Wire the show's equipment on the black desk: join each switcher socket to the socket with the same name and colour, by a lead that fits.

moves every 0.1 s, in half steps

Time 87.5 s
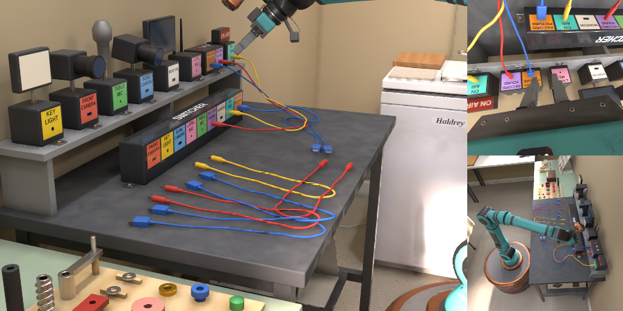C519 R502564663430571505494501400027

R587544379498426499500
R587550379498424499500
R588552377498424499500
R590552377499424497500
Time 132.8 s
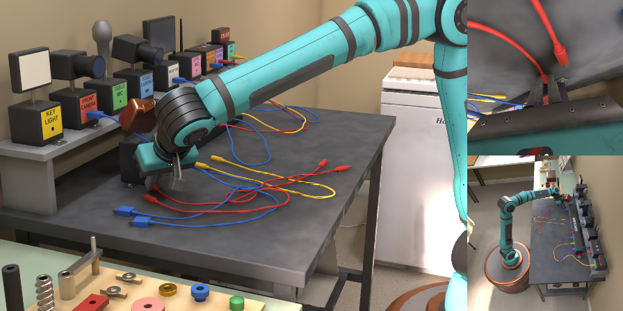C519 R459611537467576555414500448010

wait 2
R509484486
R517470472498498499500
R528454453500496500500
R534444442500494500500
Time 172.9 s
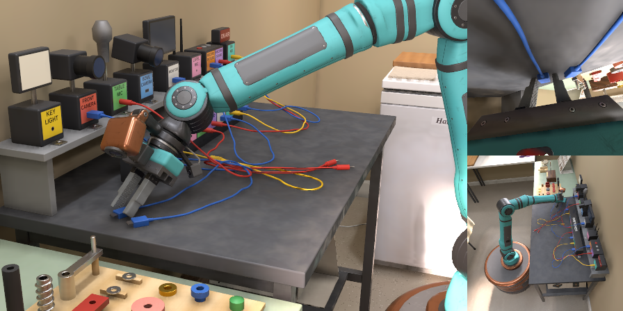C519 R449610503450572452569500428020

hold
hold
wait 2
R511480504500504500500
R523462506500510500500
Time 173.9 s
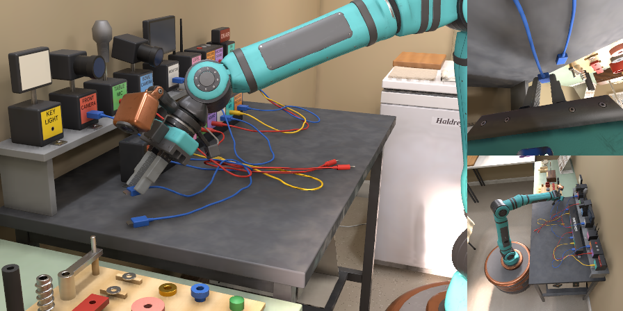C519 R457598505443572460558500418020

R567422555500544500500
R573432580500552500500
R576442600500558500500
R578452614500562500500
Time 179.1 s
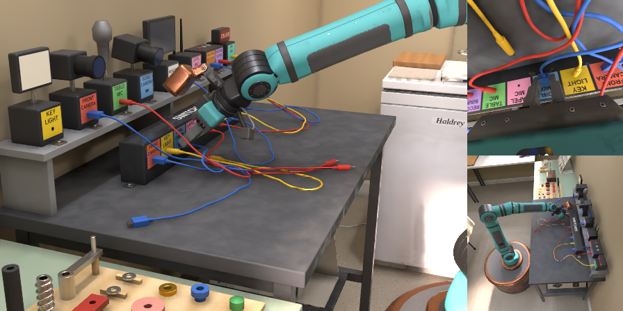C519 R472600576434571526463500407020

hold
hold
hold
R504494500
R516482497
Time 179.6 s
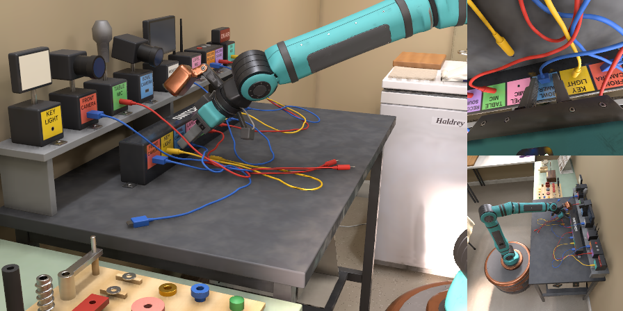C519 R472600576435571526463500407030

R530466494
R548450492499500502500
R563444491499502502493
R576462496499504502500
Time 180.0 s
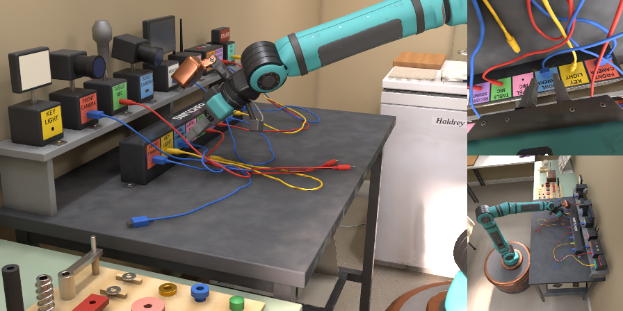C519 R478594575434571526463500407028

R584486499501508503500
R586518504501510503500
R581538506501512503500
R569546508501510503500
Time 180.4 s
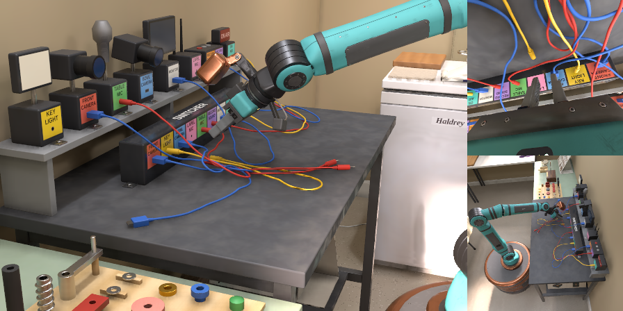C519 R491595575434570530459500409023

R555540507501508503500
R537526505
hold
R508502501
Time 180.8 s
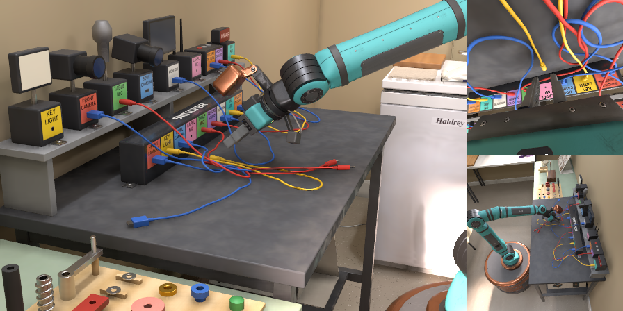C519 R498600576435569532456500410023

hold
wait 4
R501498498
hold
hold
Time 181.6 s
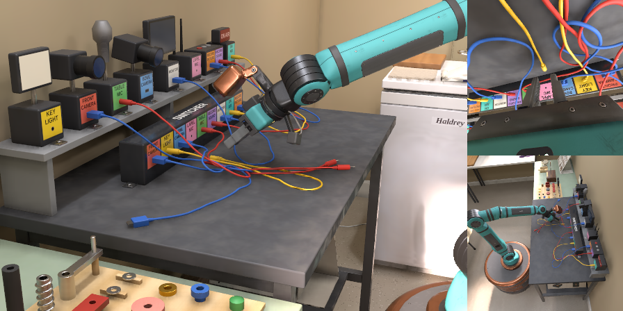C519 R498600576435569532456500410023

hold
hold
R494510504500502500500
R486522508500504500500
R478536513500506500500
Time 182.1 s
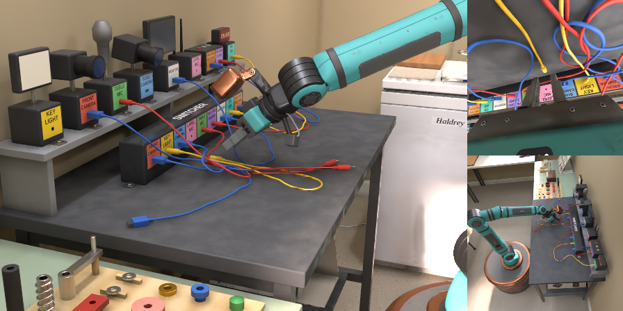C519 R497602576435569533454500411023

R473538516
R473534516500504500500
R473528516
R476522514
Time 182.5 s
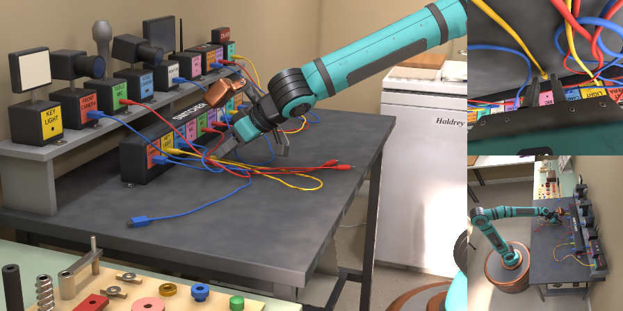C519 R492608579436569534453500412023

R476518514
R483510511
hold
hold
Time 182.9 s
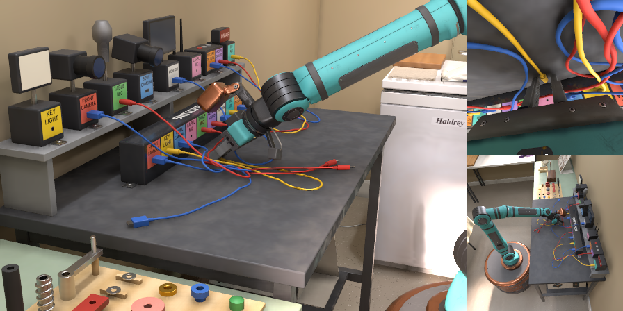C519 R489610580436569534452500412023

R502498501
R502498501500500500477
hold
hold
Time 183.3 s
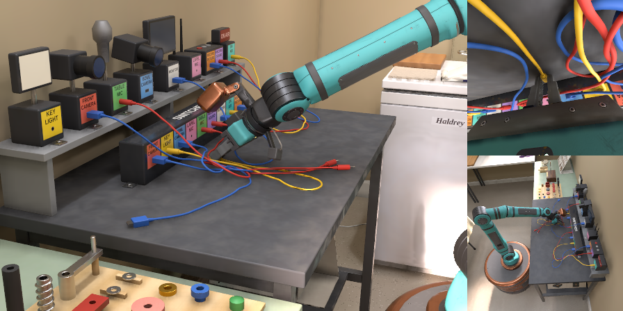C519 R489610581436569534452500412010

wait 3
R516488491
R534478483
R551466472
R559456466500498500500
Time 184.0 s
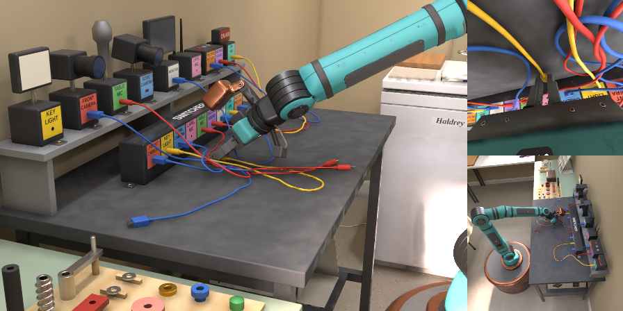C519 R493608578436569534452500412010

R549440458500494500500
R533424450500490500500
R509408441500486500500
R488400434500482500500
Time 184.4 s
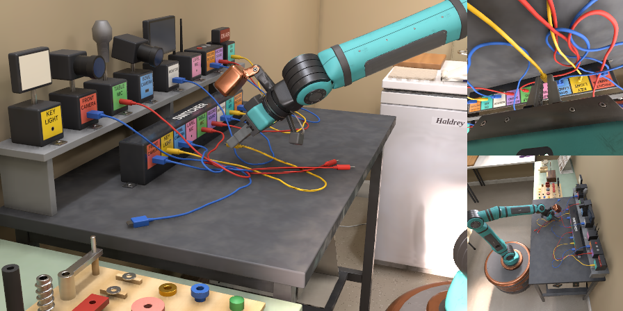C519 R499597571435569532456500410010

R464406423500482500500
R445416412500482500500
R426434400500484500500
R414448392497486501500
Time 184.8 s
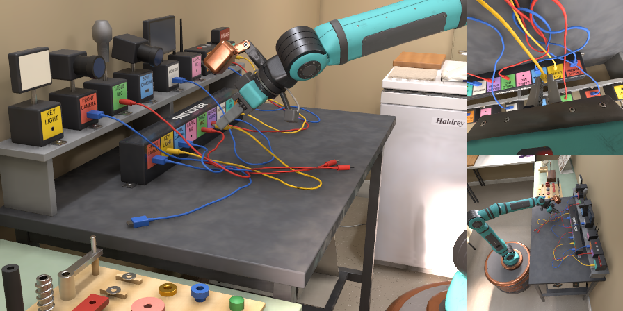C519 R491584558432569526465501406010

R407458387497488501500
R403464386499490502500
R401466387499490502500
R401468387499490502500
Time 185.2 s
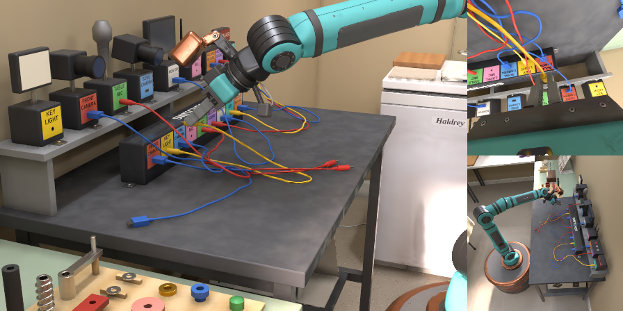C519 R476578540431569522471500404010

R399470393
R397472398
R393478409499502502500
R389484419499506502500
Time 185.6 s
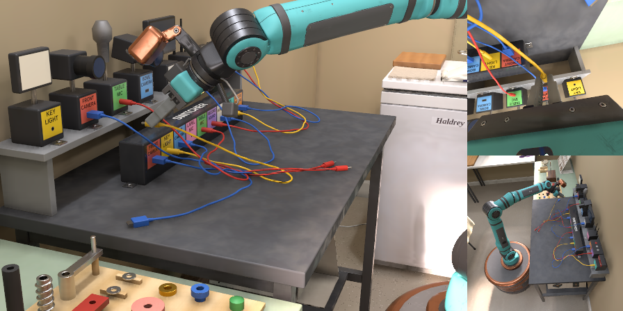C519 R459574524430569520473500404010

R386490426499512502500
R386492433501514503500
R388496446501514503500
R396498460501512503500
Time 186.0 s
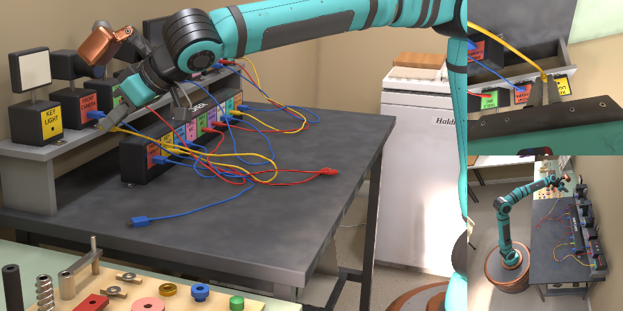C519 R441573512432569524467500406010

R410500484
R429502502
R456502509
hold
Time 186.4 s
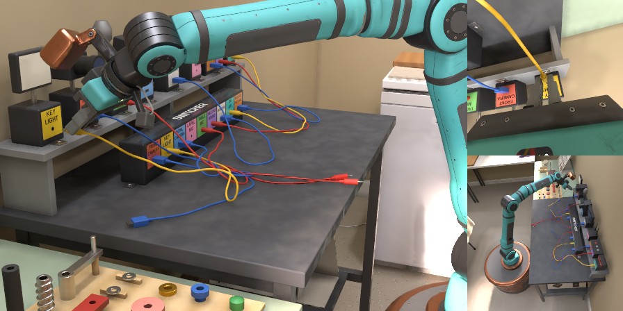C519 R428574511432568527463500407010

hold
hold
hold
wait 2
R504496501
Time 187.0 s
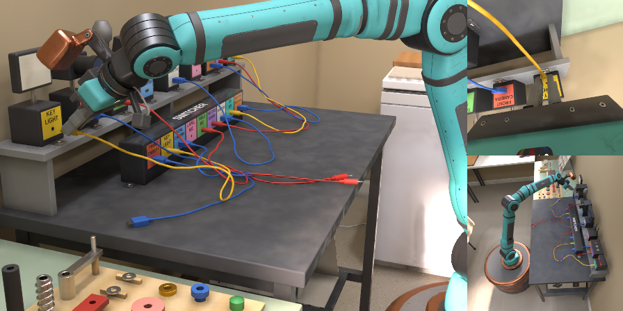C519 R427574511432568527463500407010

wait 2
R501494503
R498494506498500499500
R493494506499500497500
R491496507
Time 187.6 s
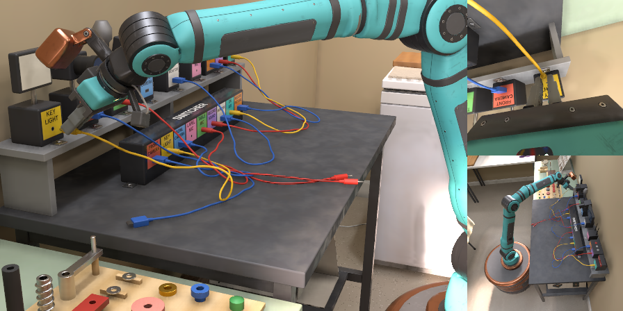C519 R426574511432569526464500407010

R489496507499500497500
R489496507
R491496507
R489496507
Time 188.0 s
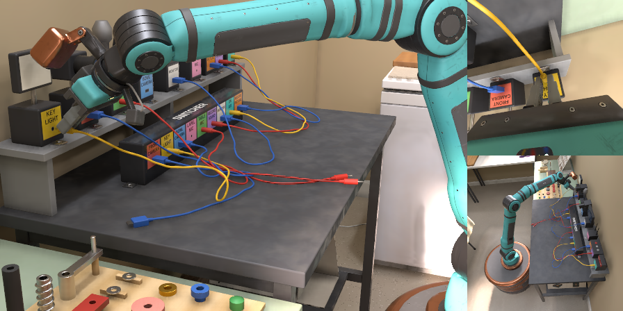C519 R424574512433570526464500407010

R489498507
R489496507
R492496505
R496496505
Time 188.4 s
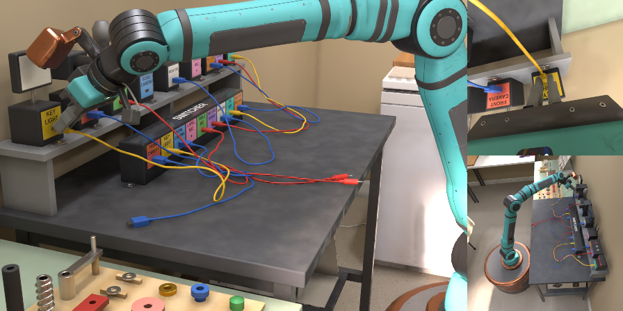C519 R422574513433570526464500407010

hold
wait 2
R497496503
R494498504
R492498505
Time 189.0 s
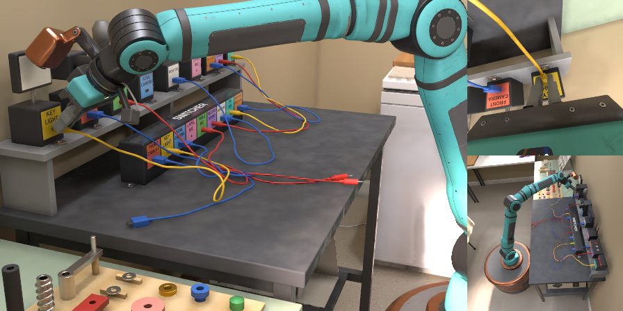C519 R422574513433570526464500407010

R492498505
R491498507
R488498509
R486500508
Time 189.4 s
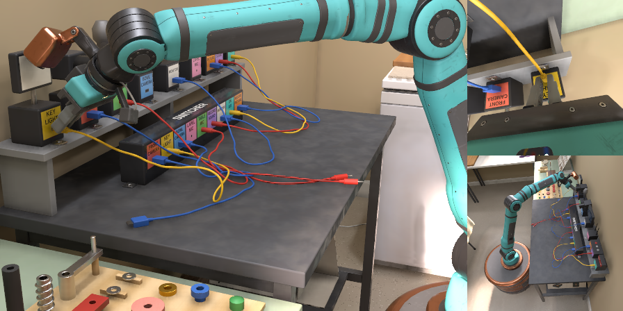C519 R421574513434570526463500407010

R486500508
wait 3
R499498504
R504496501
hold
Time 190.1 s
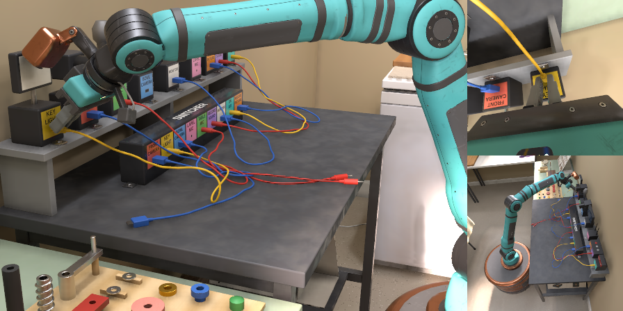C519 R421574513433570526464500407010

hold
hold
R504496501
R504496501500500500500
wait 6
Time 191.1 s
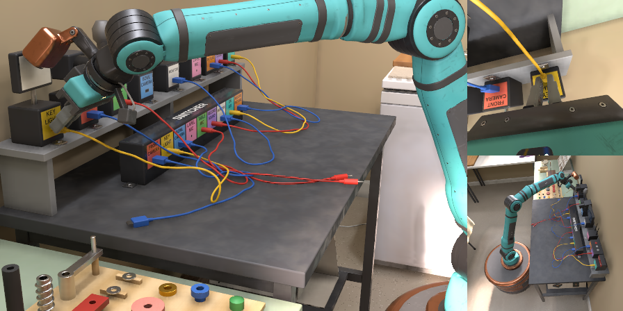C519 R421574513433570526464500407010

R504496501500500500510
hold
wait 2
R504496500
R520490492
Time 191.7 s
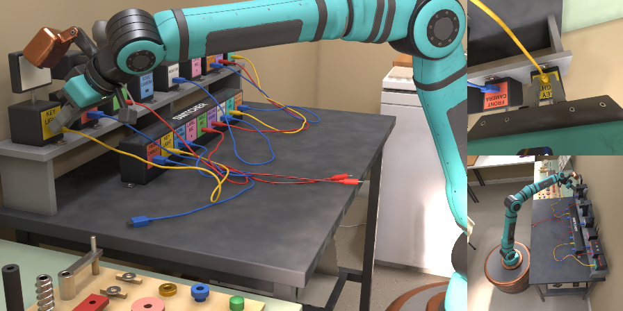C519 R421574513433570526464500407020

R536482483501498503500
R556472474501494503500
R569468468500490504517
R580474461500480504500
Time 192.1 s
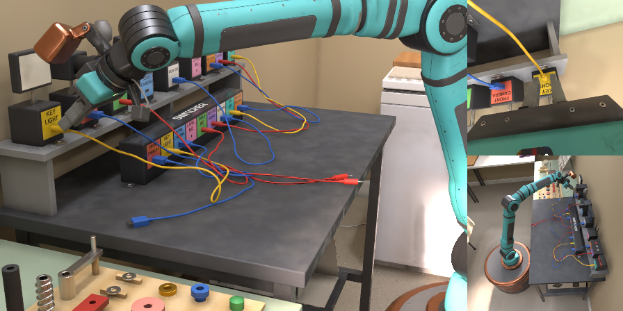C519 R427571510432569525466500406031

R589484454500468504500
R596502448502450507500
R597518446502436507500
R597534446499428508500
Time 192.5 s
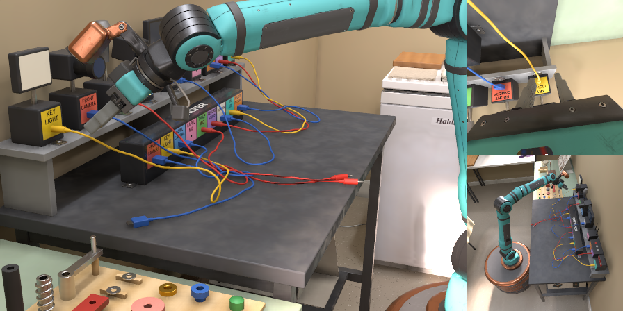C519 R441570502426566509488500401037

R593544449499428508500
R581560459497434508500
R565570473497444508500
R545580487496456505500
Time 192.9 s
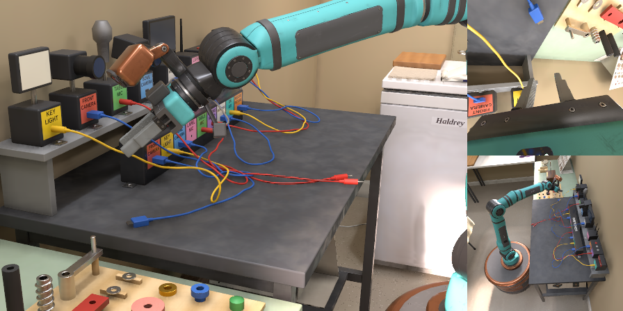C519 R455579494425563481525500403037

R531580497496468505500
R521572501497476503500
R516558504499484502500
R509534503499490502500
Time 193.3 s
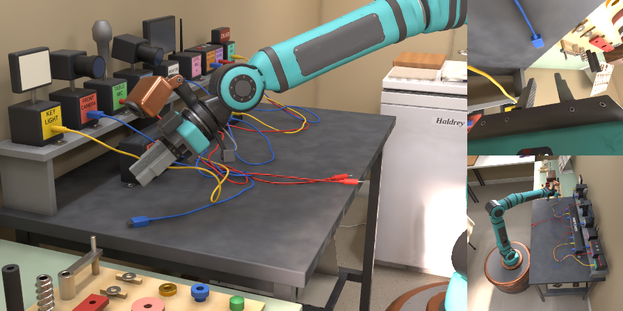C519 R459591494427561468540500408037

R506516500
hold
hold
hold
R502500501
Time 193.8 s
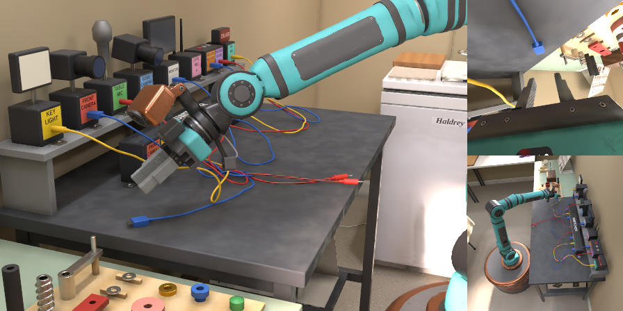C519 R459594494428561467542500409037

R502516501500498500500
R502538501500496500500
R502560501
R502574501500496500500
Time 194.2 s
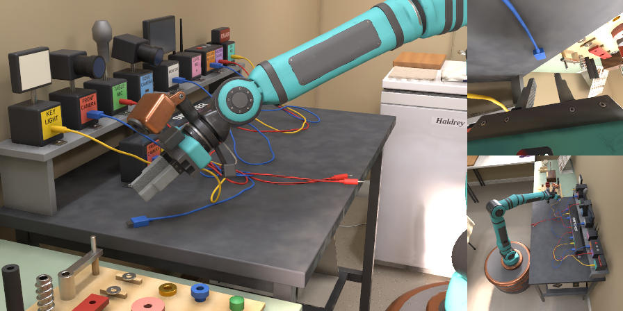C519 R459599494428561466543500410037

R502570501500496500500
R501558503
R501536503
hold
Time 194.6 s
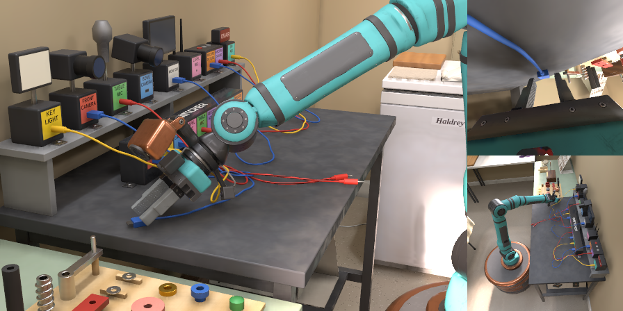C519 R459609494429561464545500411037

hold
R504496501500500500462
hold
R502496501
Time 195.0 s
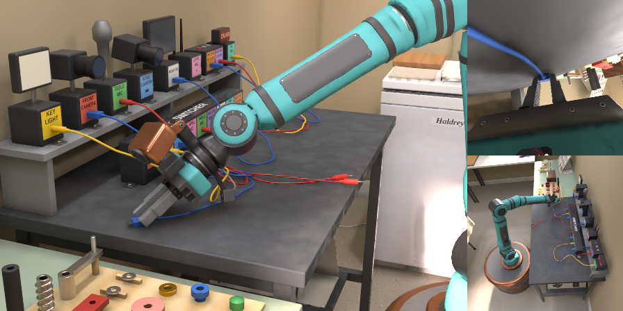C519 R459610494429561464545500411020

hold
hold
hold
R513480499500502500500
R523460496500504500500
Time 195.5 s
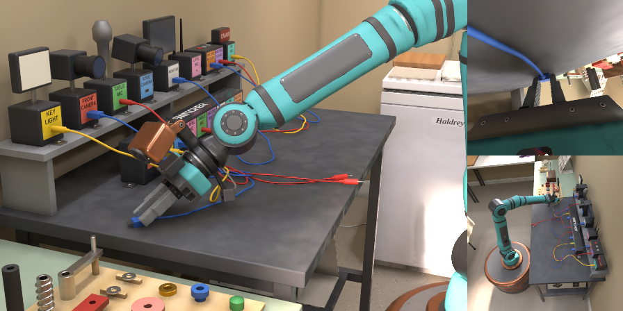C519 R460609494429561465544500410020

R537434492500508500500
R548416492500510500500
R555406495500514500500
R561402508499518502500
